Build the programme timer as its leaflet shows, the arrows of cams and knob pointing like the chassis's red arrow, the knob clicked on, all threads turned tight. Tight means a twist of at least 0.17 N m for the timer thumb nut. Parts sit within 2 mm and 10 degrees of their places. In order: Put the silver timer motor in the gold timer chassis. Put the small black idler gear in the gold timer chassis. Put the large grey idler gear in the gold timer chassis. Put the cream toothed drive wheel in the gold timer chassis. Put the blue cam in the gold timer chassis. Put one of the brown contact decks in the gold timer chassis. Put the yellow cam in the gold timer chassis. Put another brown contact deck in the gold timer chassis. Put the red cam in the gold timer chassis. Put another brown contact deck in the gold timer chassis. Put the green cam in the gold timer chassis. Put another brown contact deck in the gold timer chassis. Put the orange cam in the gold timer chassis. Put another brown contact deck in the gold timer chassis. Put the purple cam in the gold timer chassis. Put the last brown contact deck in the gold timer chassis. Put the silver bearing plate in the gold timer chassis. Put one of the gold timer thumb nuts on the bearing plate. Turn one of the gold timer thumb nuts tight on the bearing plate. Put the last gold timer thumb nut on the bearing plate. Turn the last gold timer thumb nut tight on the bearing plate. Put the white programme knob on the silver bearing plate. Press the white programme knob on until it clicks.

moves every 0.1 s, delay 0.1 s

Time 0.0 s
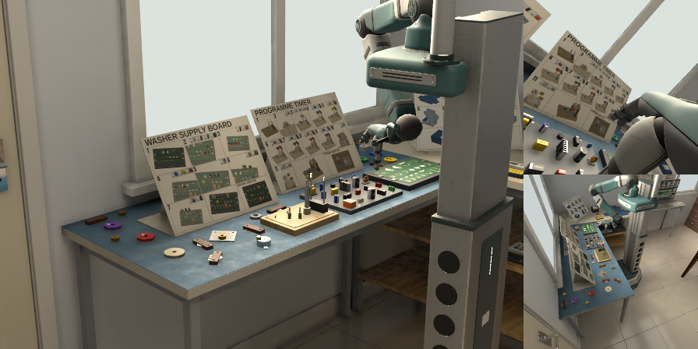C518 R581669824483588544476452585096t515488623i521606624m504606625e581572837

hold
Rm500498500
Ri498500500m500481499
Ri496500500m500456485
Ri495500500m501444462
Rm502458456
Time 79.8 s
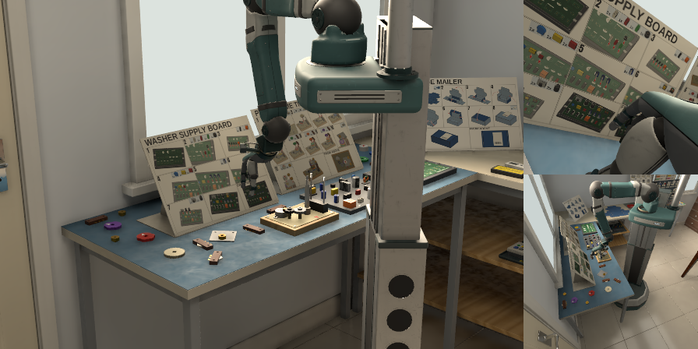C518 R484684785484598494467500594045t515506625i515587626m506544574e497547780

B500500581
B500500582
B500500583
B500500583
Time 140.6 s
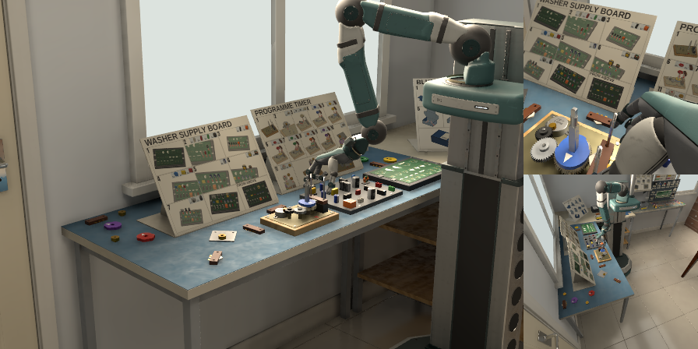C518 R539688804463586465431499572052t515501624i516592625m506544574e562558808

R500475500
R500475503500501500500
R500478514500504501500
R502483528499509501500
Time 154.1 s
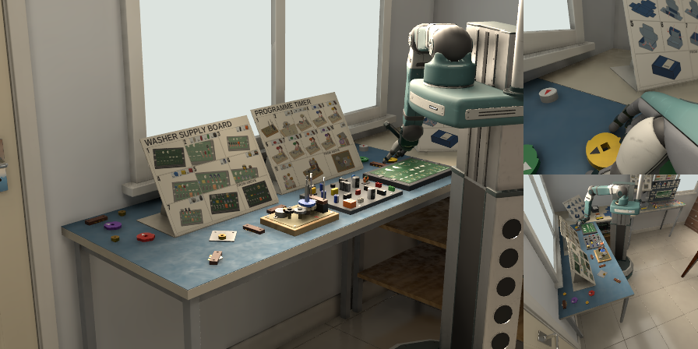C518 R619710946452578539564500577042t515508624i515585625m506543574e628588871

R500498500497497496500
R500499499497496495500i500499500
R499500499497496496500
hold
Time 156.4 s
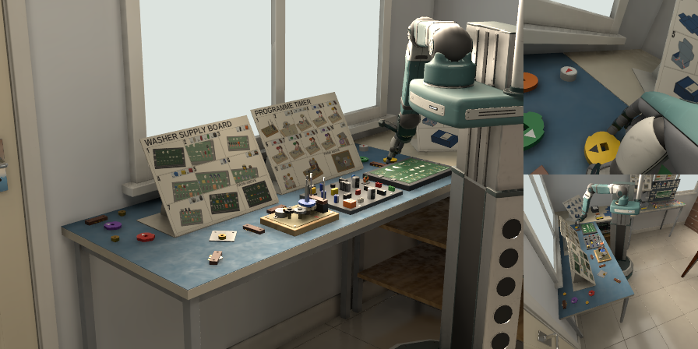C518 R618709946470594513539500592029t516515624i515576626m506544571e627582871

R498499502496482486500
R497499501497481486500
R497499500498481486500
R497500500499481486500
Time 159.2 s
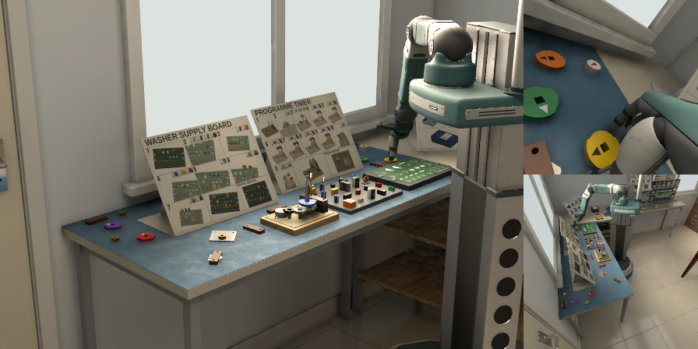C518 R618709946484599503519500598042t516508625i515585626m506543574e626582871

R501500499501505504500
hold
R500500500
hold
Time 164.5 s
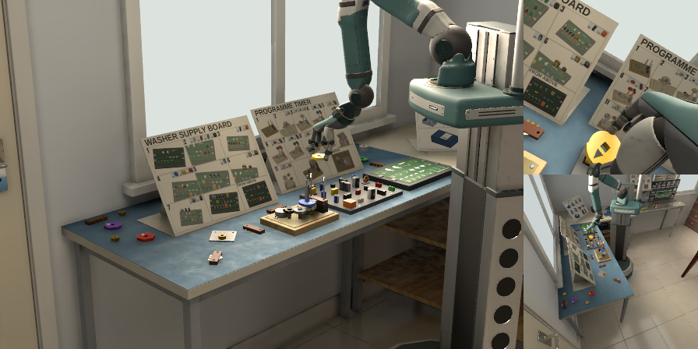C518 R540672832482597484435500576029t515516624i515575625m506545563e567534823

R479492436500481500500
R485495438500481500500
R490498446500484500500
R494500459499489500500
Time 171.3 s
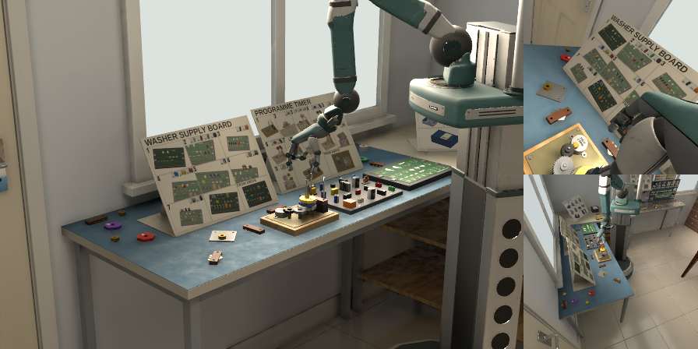C518 R524670792492598480408501539038t515510624i515583625m506544574e559532795

R449515466502488499500
R449516463502488500500
R452515460502489500500
R454515458501489501500
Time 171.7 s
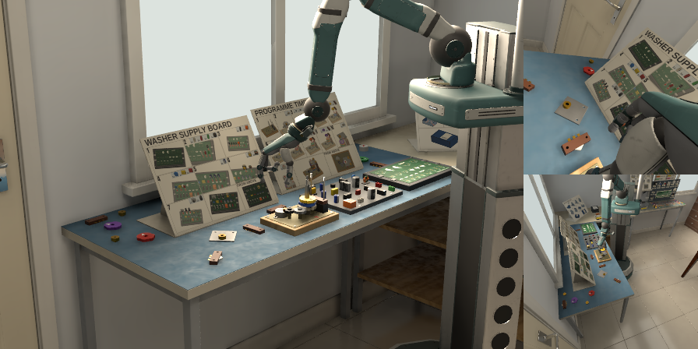C518 R503676778497598482403501523038t515510624i515583625m506544574e555537786

R456515455501489501500
R458515453502489501500
R461515451502489501500
R463515449501490501500
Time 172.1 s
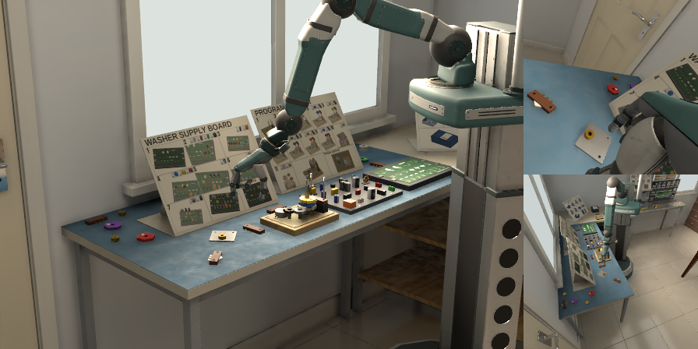C518 R485682759500599484400501507038t515510624i515583625m506544574e550548776

R465515448501490501500
R467515447501490501500
R471514448501491501500
R475512452501491501500
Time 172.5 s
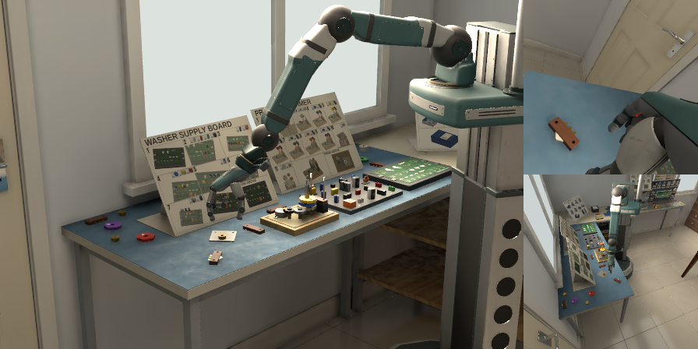C518 R469689735502599487400501490038t515510624i515583625m506544574e547567763

R482510463501493501500
R488507475500496501500
R495503487
hold
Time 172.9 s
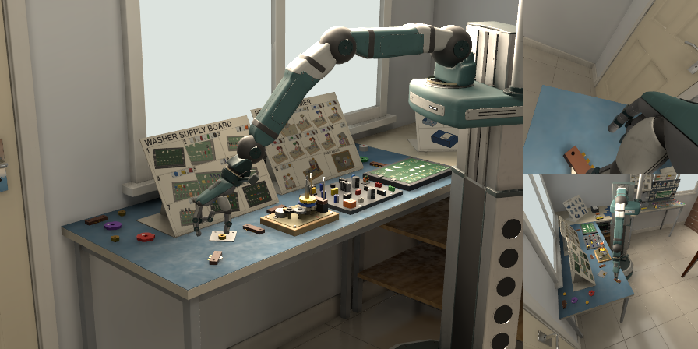C518 R463692724502599488401500483038t515510624i515583625m506544574e547576759

R500500499
R500500500500500500500
hold
R500502500t500505500i500495500
R501511495500499500500
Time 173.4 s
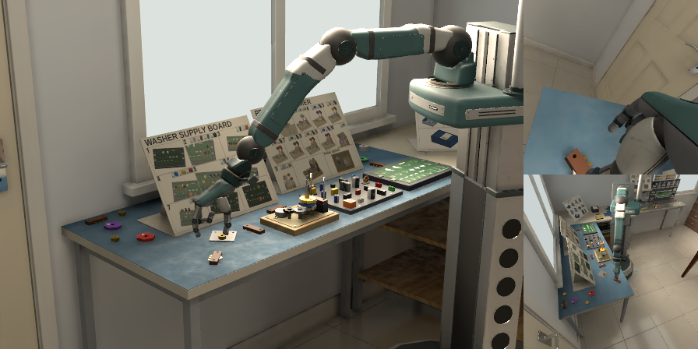C518 R463692723502599488401500483038t515510624i515583625m506544574e547577758

R502522491501498500500i500495500
R502529490501497500500t500504500i500495500
R502531491t500504500
R502528495500499501500
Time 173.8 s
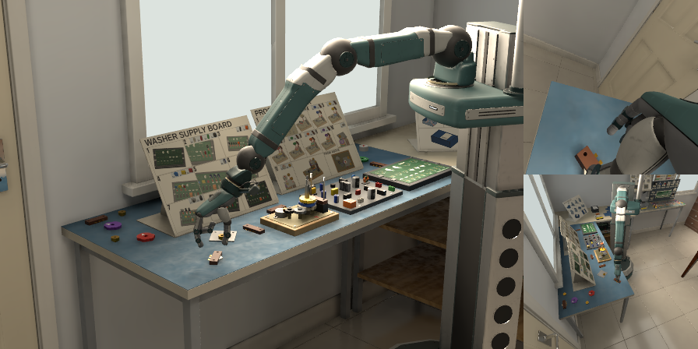C518 R464700720503599489402501481030t515515624i515577625m506544574e548585757

R501522498t500501500i500498500
R500512499t500505499i500494499m500500498
R500504500500500500500t500501500i500498500m500499500
Rt500505499i500495499m500500499
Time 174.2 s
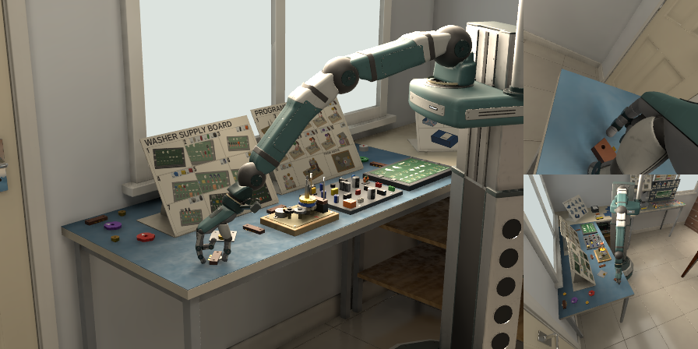C518 R464709719503599489402500480025t515519624i515573625m506544574e549596756

Rt500499500i500503500m500500501
hold
Rt500498501
Rt500504501i500497501
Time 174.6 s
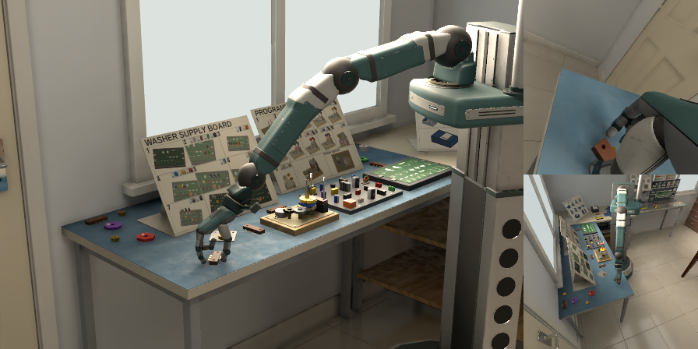C518 R464709719503599489402500480023t515520624i515573625m506544574e549596757

hold
Rt500506500
Rt500506500i500494500
Rt500505500i500493500
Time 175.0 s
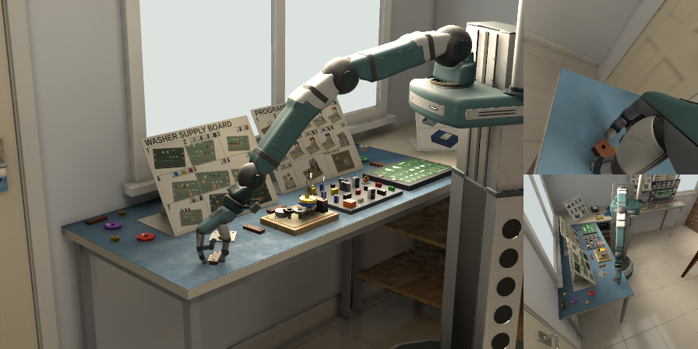C518 R464709719503599489402500480016t515526625i516569626m506544574e549596757

Rt500505500i500493500
Rt500505500i500493500
Rt500502499i500497499m500500499
R499500500498503500500m500500498
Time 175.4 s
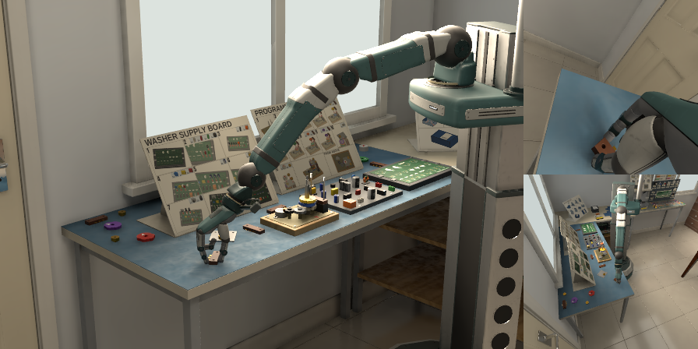C518 R464709719502599489402500480011t515528625i515564627m506544574e549596757

R498500501493509499500
R497500503488515499500m500500498
R496501504485519499500
R496501504483520500500
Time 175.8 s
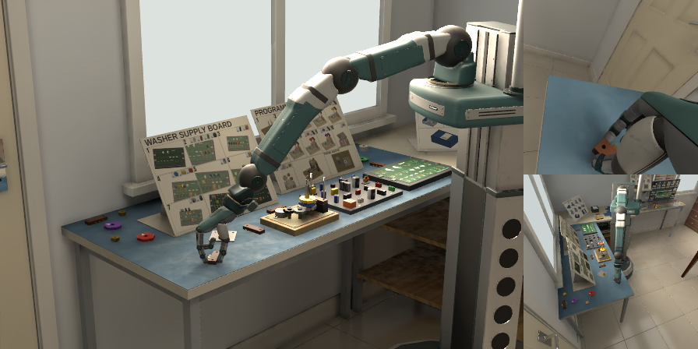C518 R463709719501597477400500495011t515528624i515564626m507544572e549596757

R498501505482520501500
R498501505482518503500
R499502505482517504500t500503500
R500502505483514505500
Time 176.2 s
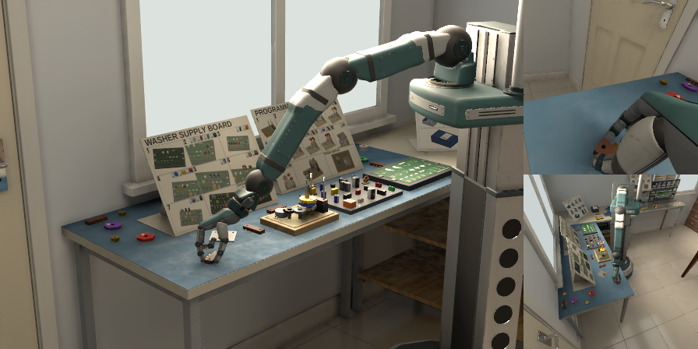C518 R461709720489588453403500523011t515528624i515564626m507544572e548596759

R500502504487510504500
R500502503492506503500
Rt501502499
R499500501499501500500
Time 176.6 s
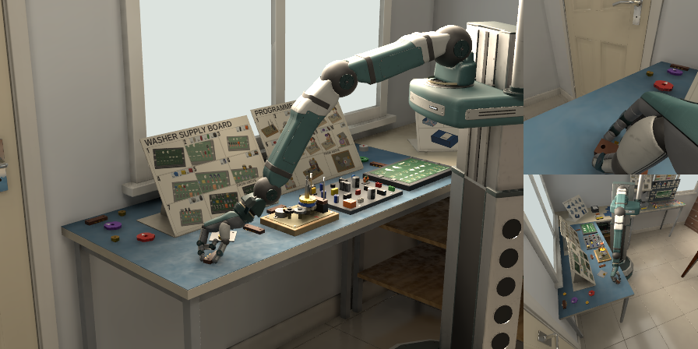C518 R461709721477578442407500536010t515529625i515564626m507544572e549598760

R499500500
hold
Rt500501500i500499500
Rt500500501i500499500
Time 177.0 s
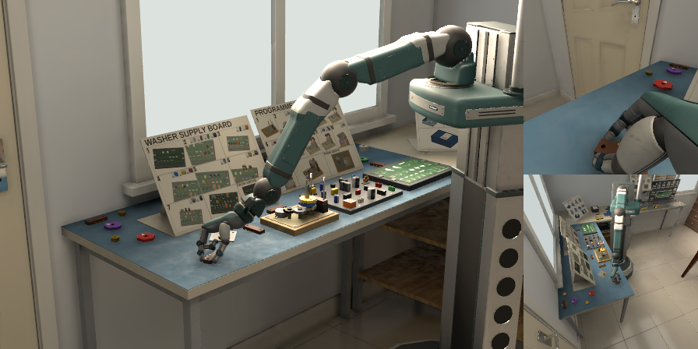C518 R461709721477578441407500537010t515529624i515564626m507544572e549599760

Rt500498500i500502500
Rt500496500i500505500
Rt500489500i500512500m500500501
Rt500491500i500510500m500500502
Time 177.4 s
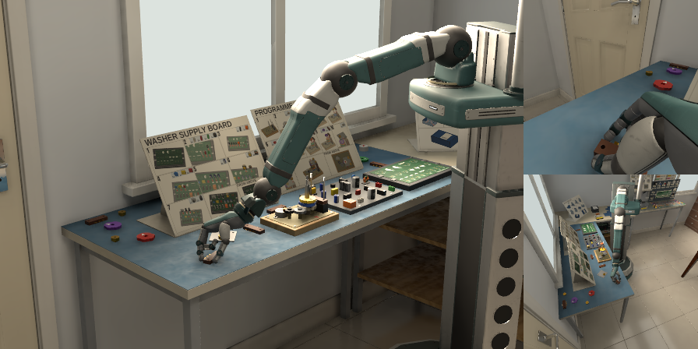C518 R461709721477578441407500537014t515526624i515567626m507544572e549598760

Rt500494500i500506500
hold
Rm500500501
hold
R500494500502499500500
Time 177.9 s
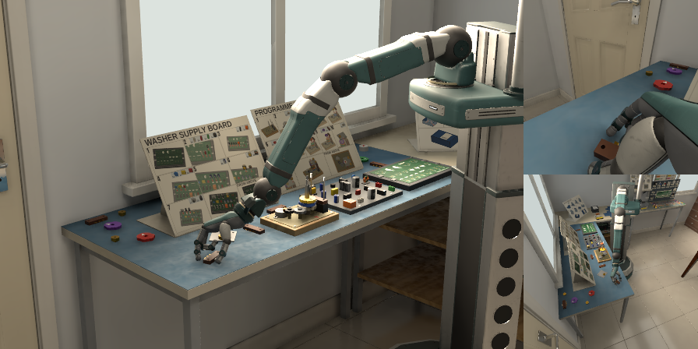C518 R461709721477578441407500537026t515518624i515575626m507544574e549599760

R500484500504497499500
R500481500510493497500
R501487500517487495500
R501493500522481495500
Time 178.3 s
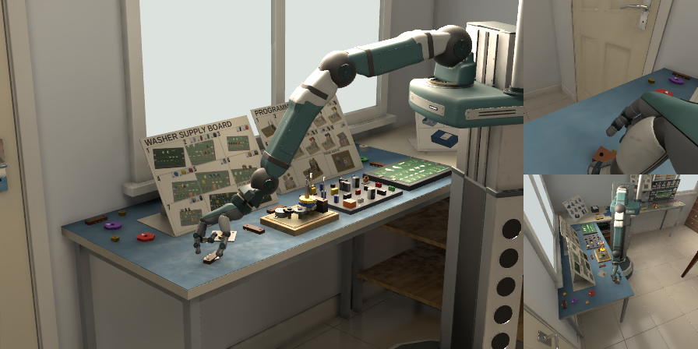C518 R461704721484584448404499529026t515518624i515575626m507544574e548592759

R500496499524478496500
R501497499523476498500
R502497499522475500500
R502497499521474502500
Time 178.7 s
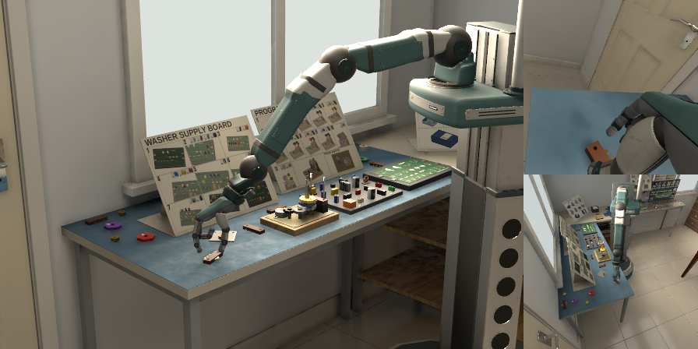C518 R462703722501598481400499491026t515518624i515575626m507544574e547588758

R503498499520473504500
R504499498519473506500
R504499498518473508500
R505499499518473510500
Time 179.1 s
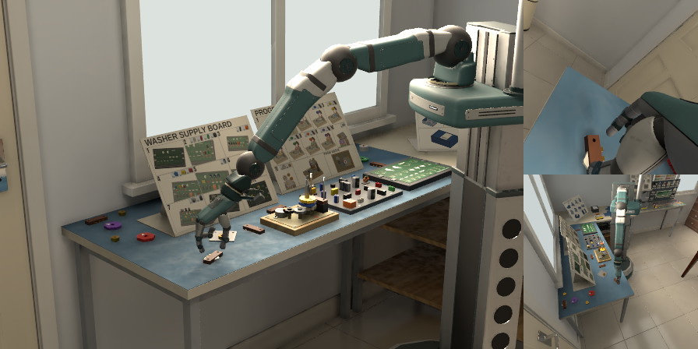C518 R463702723496600506409499458026t515518624i515575626m507544574e548587757

R505499501517473512500
R506500501516475513500
R506500501515477514500
R506500502512482513500
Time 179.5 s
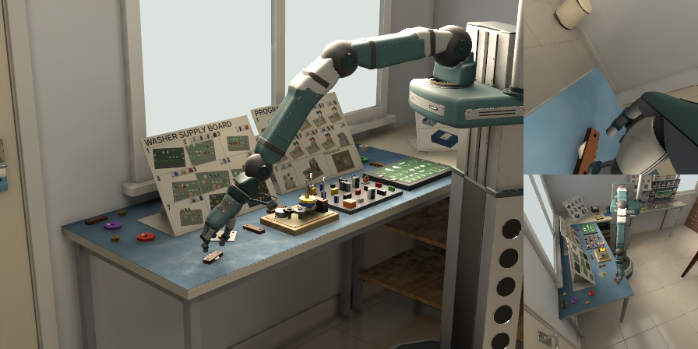C518 R465702724473593525432499427026t515518624i515575626m507544574e548584755

R505500502508488511500
R503500501505493507500
hold
hold
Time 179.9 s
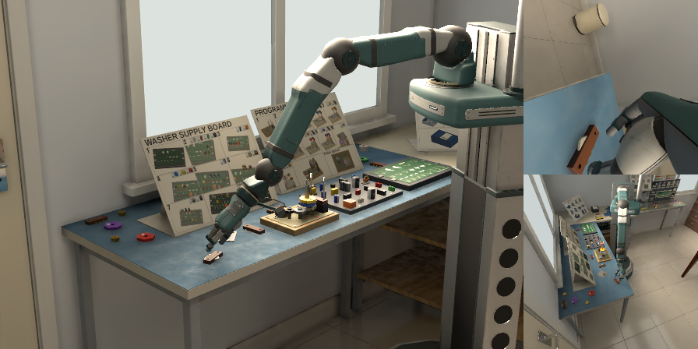C518 R466702724456585529445500416026t515518624i515575626m507544574e549583754

R500500500500500500500t500495500i500505500
Rt500483500i500517500
Rt500482500i500518500
hold
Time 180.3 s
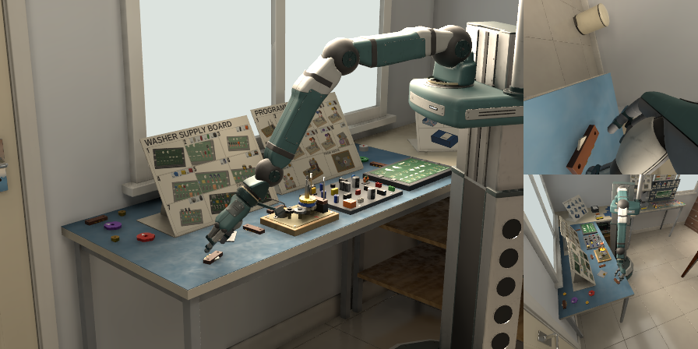C518 R466702724456585529445500416041t515509625i515586626m507544574e549583754

hold
hold
Rt500499500
R498501501502497503500
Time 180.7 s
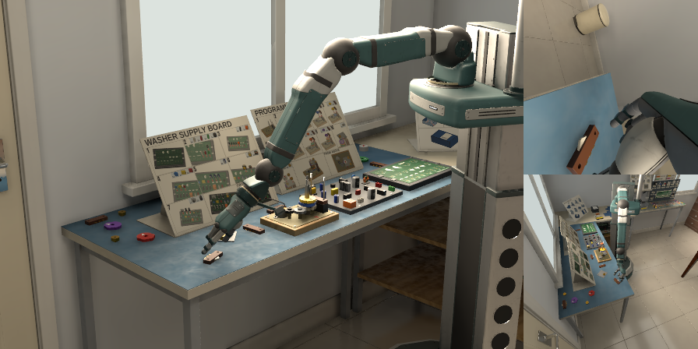C518 R466702724456585529445500416054t515500624i515594626m507544574e549583754

R497503501504494507500
R497509502505493509500
R498514502505493509500
R498518501504495507500
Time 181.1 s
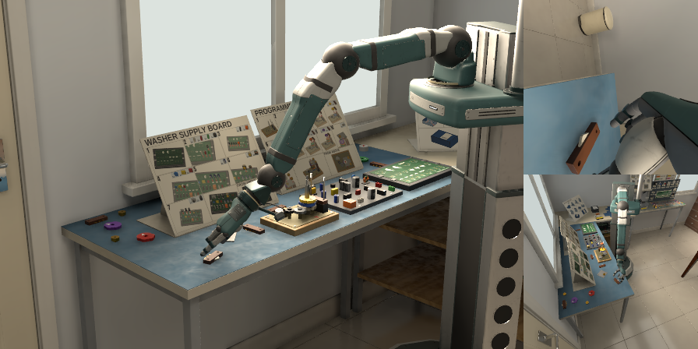C518 R464704725446579530452500412055t515499624i515594626m507544574e549585754

R499518500
R500512500
hold
hold
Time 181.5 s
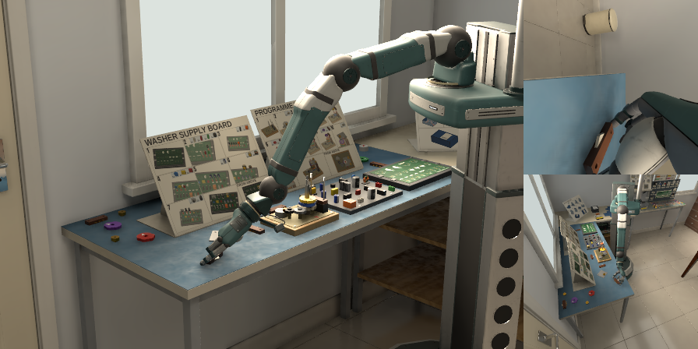C518 R464710725442575530455500411055t515499624i515594626m507544574e550594755

hold
Rt500505500i500497500
hold
Ri500497500
Rt500504500i500497500
Rt500504500i500497500
Rt500504500i500497500
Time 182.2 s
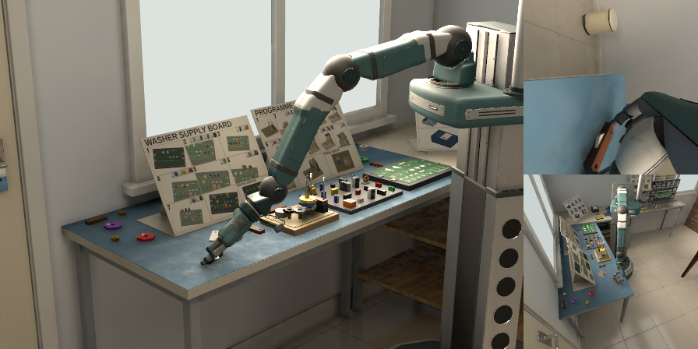C518 R464710725442575530455500411047t515505624i515590626m507544574e550594755

Rt500504500i500497500
Rt500499500i500496500
Rt500501500i500499500
Rm500500499
R500499500499502497500t500503500m500500498
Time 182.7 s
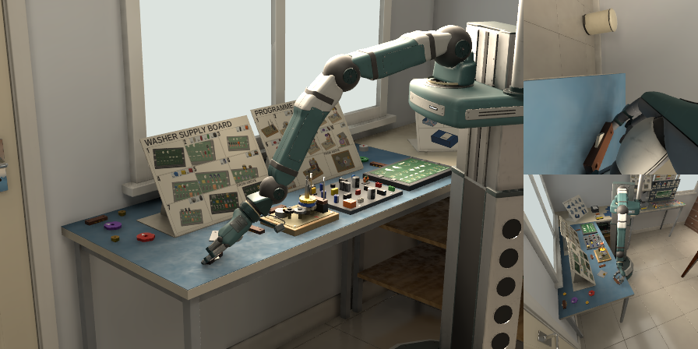C518 R464710725442575530455500411045t515506624i515587626m507544574e550594755

R499498500496505493500
R498498500493509489500m500500498
R497498500491513486500
R497498500490515485500
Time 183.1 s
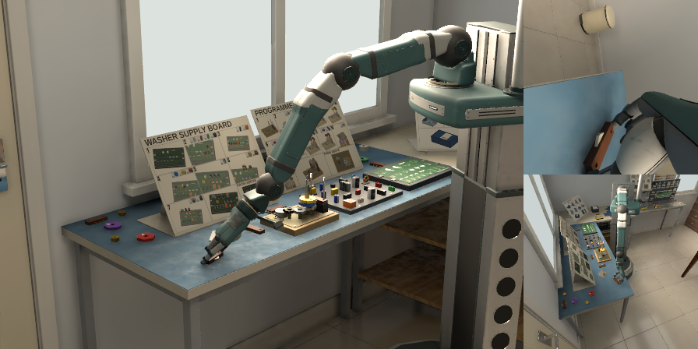C518 R464709725451582530448500414044t515507624i515588626m507544572e549593755

R497498501489516486500
R498498501489517488500
R498498501488518489500i500498500
R497499502488519490500
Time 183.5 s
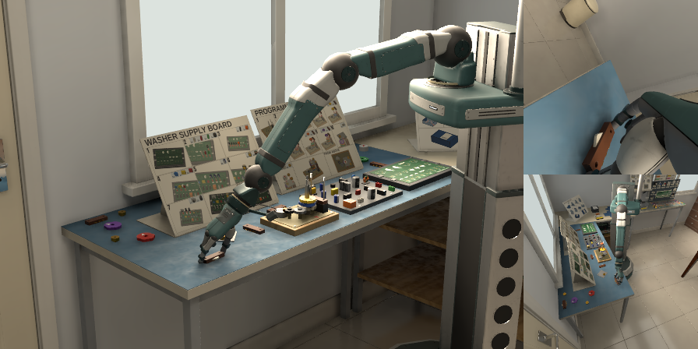C518 R463709725478595523427500431044t515507624i515588626m507544571e549593757

R497500502488519491500
R498499502488519492500
R499499502488519493500
R499500502487520494500
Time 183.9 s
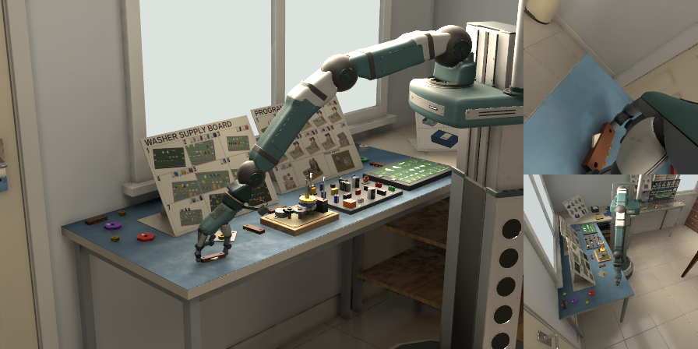C518 R463709725494599511413500451044t515507624i515588626m507544571e548594758

R499501503487520495500
R499500503487520496500
R500500503486519498500
R500500503486519499500
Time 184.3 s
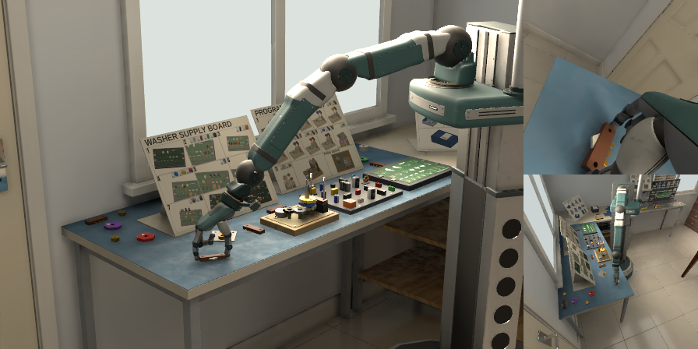C518 R463709725502600492402500479044t515507624i515588626m507544571e548594759

R500501503485519499500
R501501503485519500500
R502501503484518501500
R501500503486515502500
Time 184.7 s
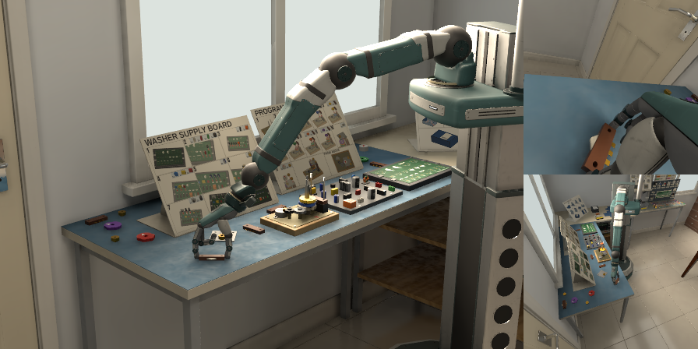C518 R463709726498595470400500507044t515507624i515588626m507544571e547593760

R501500502489511502500
R501501501493507501500
R500501501
hold
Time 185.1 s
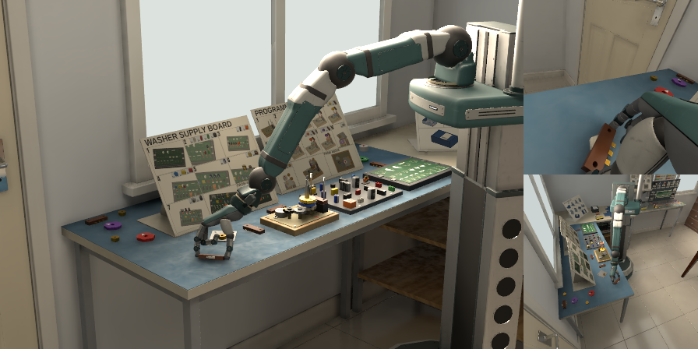C518 R463709726489589456403500524044t515507624i515588626m507544571e547593761

hold
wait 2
Ri500499500
Rt500501500
Rt500499500i500501500
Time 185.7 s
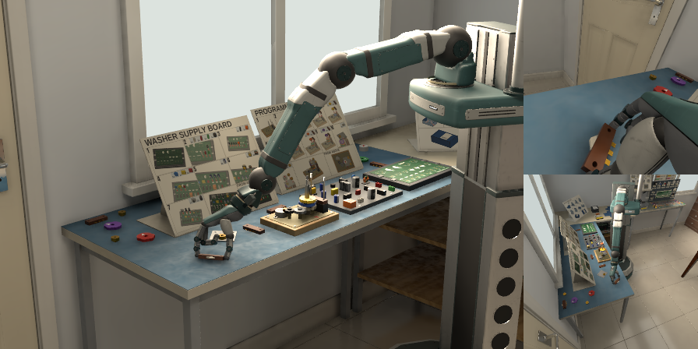C518 R463709726489589456403500524044t515507624i515588626m507544571e547593761

Rt500496500i500503500
Rt500496500i500504500
Rt500496500
Rm500500502
Rt500498500
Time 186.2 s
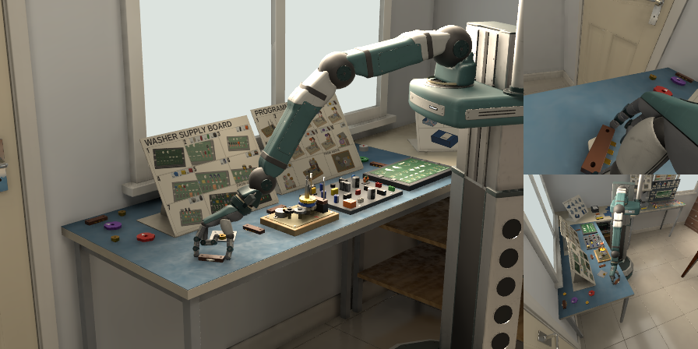C518 R463709726489589456403500524050t515502624i515592626m507544572e547593761

Rm500500502
hold
R500501500m500500501
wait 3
R499500498501498500500t500498500i500502500
